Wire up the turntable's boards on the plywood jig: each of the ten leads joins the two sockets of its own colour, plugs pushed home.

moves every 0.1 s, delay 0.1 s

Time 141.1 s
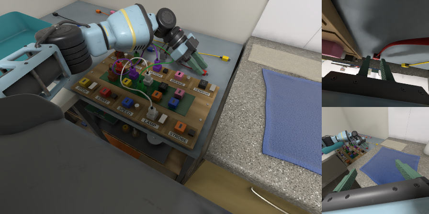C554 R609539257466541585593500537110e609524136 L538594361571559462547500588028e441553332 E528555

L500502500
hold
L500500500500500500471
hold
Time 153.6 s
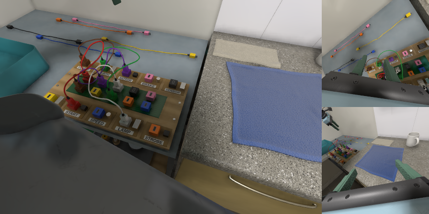C554 R609541258466541585593500537110e608524135 L466536368502590544548538421047e399514322 E528555

B506500478
hold
hold
hold
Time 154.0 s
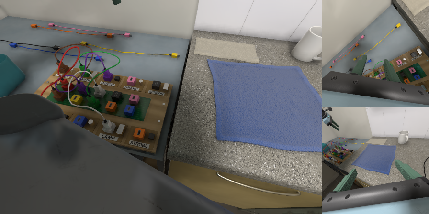C554 R609541258466541585593500538110e609524137 L466536368502590544548538421047e397514320 E528555

hold
hold
L494503505500500501500
L486507511500501504500
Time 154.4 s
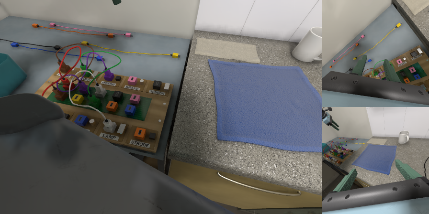C554 R609541258466541585593500537110e609524137 L466536368502590544548538421047e397514320 E528555

L473516521498505513500
L463525530496508523500
L457531535494510529500
L455534536493512532500e509504506
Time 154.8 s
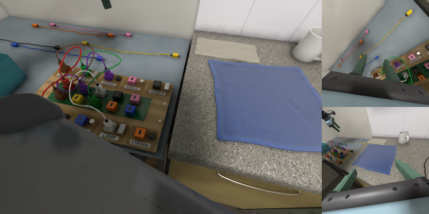C554 R609541258466541585593500537110e609524137 L453544378485590541531544416047e397517322 E528555

L454536536490512533500e513504508
L455536536488511532500e517506510
L457539535486510531500
L458541534485509531500
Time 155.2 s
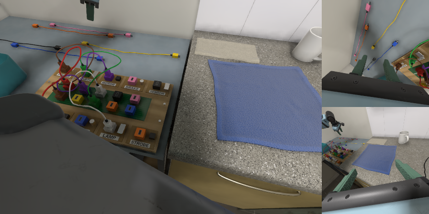C554 R609541258466541585593500537110e609525137 L433560393451581533496535407047e404520326 E528555

L461541532483508529500
L465541528483506525500
L474538522488504518500
L483532516493503511500
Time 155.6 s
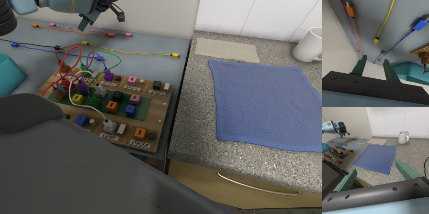C554 R609541258466541585593500537110e609525137 L418576404427565522478509403047e415527331 E528555

L490522509497502505500
L496514504
L499507501
hold
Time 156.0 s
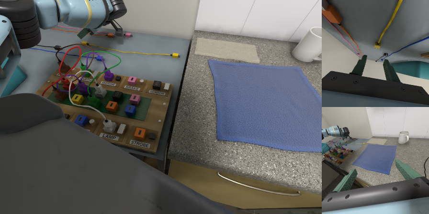C554 R609541258466541585593500537110e609525137 L413586409422559520475500403047e421534333 E528555

hold
hold
L499502501500500500481
L497506501
L495509502
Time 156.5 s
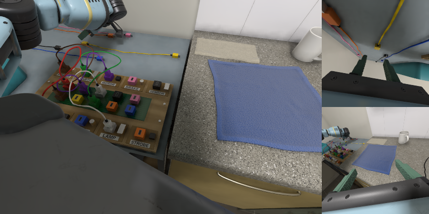C554 R609541258466541585593500537110e609525137 L412587409422559520475500403045e421535333 E528555

L493511502500499500500
L493513502
L494513502e503505501
L496513501e503504501
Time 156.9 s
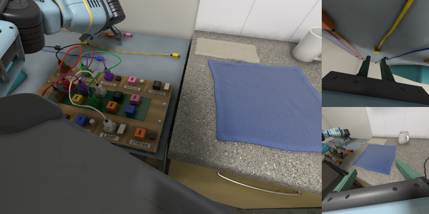C554 R609541258466541585593500537110e609525137 L410592410421559519476500403028e422538333 E528555

L497512500
L498510500
L499506501
hold
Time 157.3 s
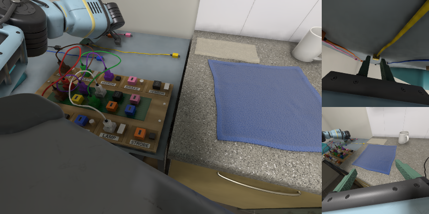C554 R609541258466541585593500537110e609524137 L408596410421559519476500403028e422539333 E528555

L501501500
L501500499500500500471
hold
hold
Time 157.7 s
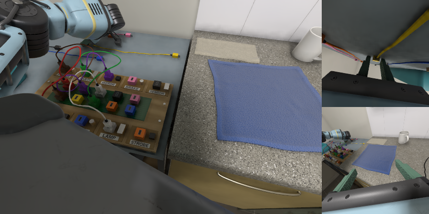C554 R609541258466541585593500537110e609525137 L409597410421559520476500403017e422540333 E528555

hold
hold
hold
L502492499500500499500
L505481496502499497500
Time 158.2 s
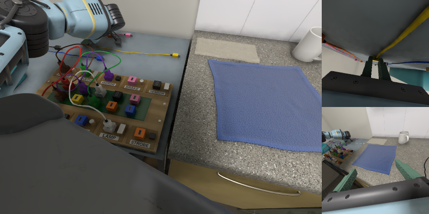C554 R609541258466541585593500537110e609524137 L409596410422559520476500403016e422539333 E528555

L513468488507498492500
L522459481511497486500
Re500500500 L530455475514495480500e463470486
L535456471515494477500e466476485
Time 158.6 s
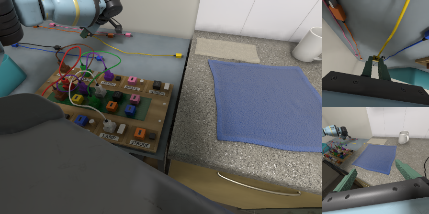C554 R609541258466541585593500537110e609525137 L418580403433570526482519403016e409528329 E528555

L538459468514493476500e470483485
L539461466513492475500e476488487
L541463465511491474500e481488488
L543464465510491473500e484490489
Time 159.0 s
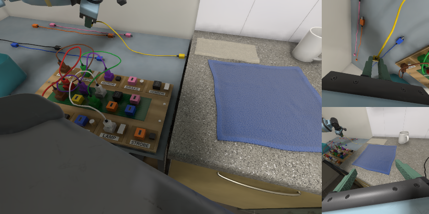C554 R609541258466541585593500538110e609525137 L435563389457583535504541409016e398521323 E528555

L544465464509490472500e489492492
L545467463507490472500e491493493
L546467463505490472500e495492495
L546468463503490472500e499492497
